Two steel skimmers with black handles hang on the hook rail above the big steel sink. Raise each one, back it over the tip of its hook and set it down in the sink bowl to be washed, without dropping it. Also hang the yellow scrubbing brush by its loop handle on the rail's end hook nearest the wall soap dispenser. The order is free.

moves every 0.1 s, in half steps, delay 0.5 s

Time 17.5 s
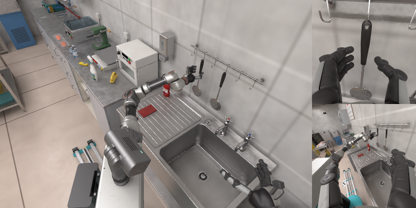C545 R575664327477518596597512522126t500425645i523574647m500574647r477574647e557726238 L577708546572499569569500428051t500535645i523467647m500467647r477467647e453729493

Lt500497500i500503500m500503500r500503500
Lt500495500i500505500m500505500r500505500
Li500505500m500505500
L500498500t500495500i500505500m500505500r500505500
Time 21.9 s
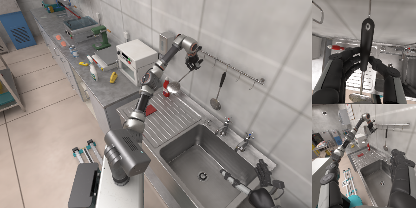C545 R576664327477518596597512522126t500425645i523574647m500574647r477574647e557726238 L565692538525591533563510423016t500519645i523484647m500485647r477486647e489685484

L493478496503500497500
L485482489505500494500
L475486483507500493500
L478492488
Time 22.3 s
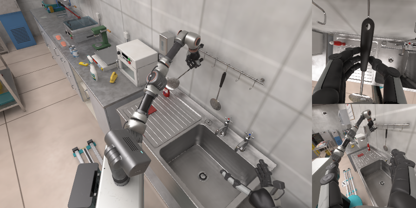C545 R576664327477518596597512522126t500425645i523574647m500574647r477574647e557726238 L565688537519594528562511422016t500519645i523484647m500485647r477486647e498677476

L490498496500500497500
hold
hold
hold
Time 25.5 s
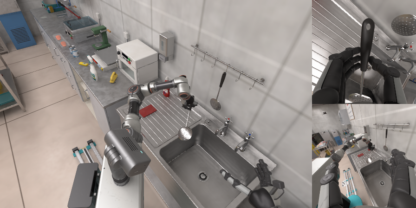C545 R575664327477518596597512522126t500425645i523574647m500574647r477574647e557726238 L561751493534589532591477466016t500519645i523485647m500485647r477486646e463719494

L517588448491478495500e559480492
L519588450491478495500e570482488
L518590454493478496500e576496485
L518592457493476496500
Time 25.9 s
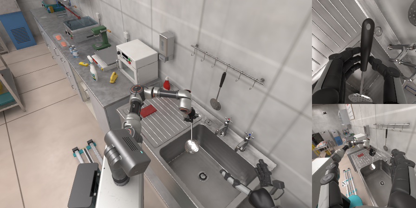C545 R575664327477518596597512522126t500425645i523574647m500574647r477574647e557726238 L563771481534588533594470483016t500519645i523485647m500485647r477486646e466719494

L519594458490476496500
L520594464490478496500
R500500500 L518594465490478496500
L518596468490478496500
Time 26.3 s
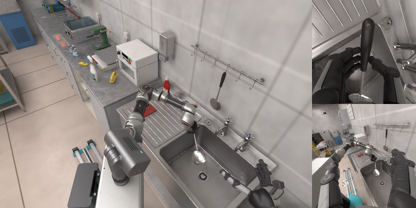C545 R575664327477518596597512522126t500425645i523574647m500574647r477574647e557726238 L567790470532588534594466501016t500519645i523485647m500485647r477486646e479715493

L519596474489478498500e565538464
L517598478489478498500e559538465
L516598482489478498500
L516598485489478498500
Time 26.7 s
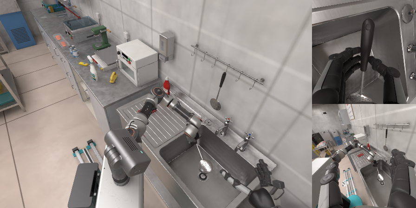C545 R576664327476518596597512522126t500425645i523574647m500574647r477574647e557726238 L572811462528590534591464519016t500519645i523485647m500485647r477486646e497717488

L516600488489478498500
L511598494489484498500
L504596498487492499500e520556469
L501594501487498499500
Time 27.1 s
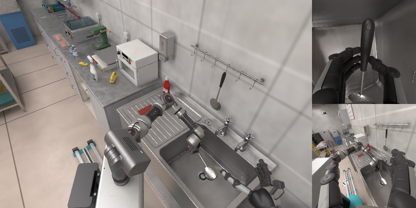C545 R576664327477518596597512522126t500425645i523574647m500574647r477574647e557726238 L575833456523592532586465537016t500519645i523485647m500485647r477486646e512725480

L500590503489500501500
L500582503492500500500
L502566504493500499500
L502548504494502497500
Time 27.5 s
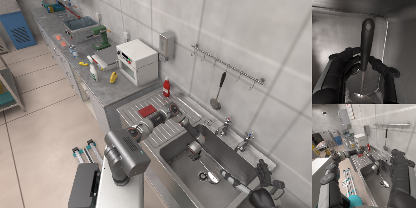C545 R576664327477518596597512522126t500425645i523574647m500574647r477574647e557726238 L578856454519594528579469552016t500519645i523485647m500485647r477486646e520739472

L500532503
L499526501497500497500
L501524501497500497500
L501518501
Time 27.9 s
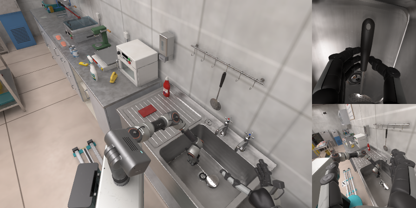C545 R576664327477518596597512522126t500425645i523574647m500574647r477574647e557726238 L578875454518596521579473555016t500519645i523485647m500485647r477486646e523752465

hold
hold
L499500501
hold
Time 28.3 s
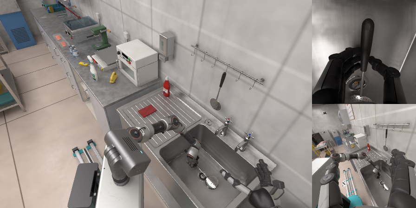C545 R575664327477518596597512522126t500425645i523574647m500574647r477574647e557726238 L578883454519596518579474555016t500519645i523484647m500486647r477487646e522759462

hold
L501500501
L504500501
hold
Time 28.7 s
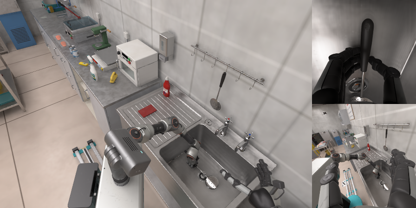C545 R576664327477518596597512522126t500425645i523574647m500574647r477574647e557726238 L578884454519596518579474555016t500519645i523484647m500486647r477487646e522761461

L500500500
hold
hold
Lt500486495i500509497m500508497r500507497
Lt500495498i500503499m500503499r500502499
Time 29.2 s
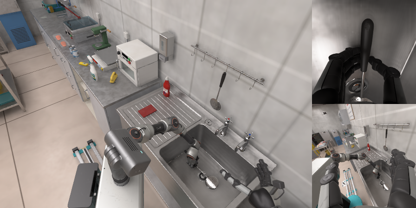C545 R576664327477518596597512522126t500425645i523574647m500574647r477574647e557726238 L578885454520596518579474555016t500519645i523484647m500486647r477487646e522761461

Lt500501500i500499500m500499500r500499500
Lt500501500m500498500r500499500
Lt500501500i500498500m500498500r500498500
Lt500502500i500497500m500497500r500498500
Lt500505500i500493500m500493500r500493500
Lt500511500i500488500m500488500r500487501
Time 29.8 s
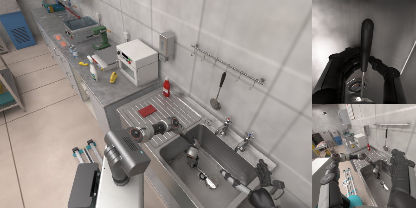C545 R576664327477518596597512522126t500425645i523574647m500574647r477574647e557726238 L578885454520596518579474555016t500520645i523484647m500486647r477487646e522761461

Lt500511500i500488500m500487500r500486501
Lt500507500i500489500m500487500
Li500491499m500489499r500490500
Li500493499m500491499r500491500
